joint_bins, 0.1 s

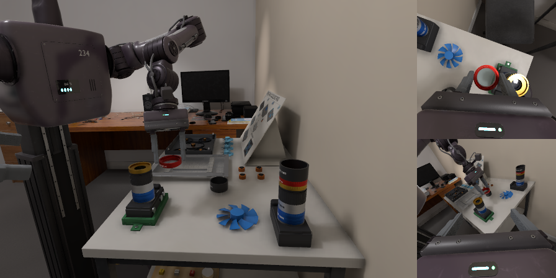R joints -40 61 53 117 -72 46 -130, 372 -291 1055, 28 89 -35, 90 -36 -22, 110. L joints 112 27 -113 115 -52 -1 -55, 455 -7 962, 24 -30 -92, -80 -60 -1, 57. Torso joints 718. Base. Camera 807 -462 1166, -45 85 -27, 89 45 -4

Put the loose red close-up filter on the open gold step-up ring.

128 128 128 128 128 128 128 255 131 123 133 136 119 122 153 121 128 128 128 128
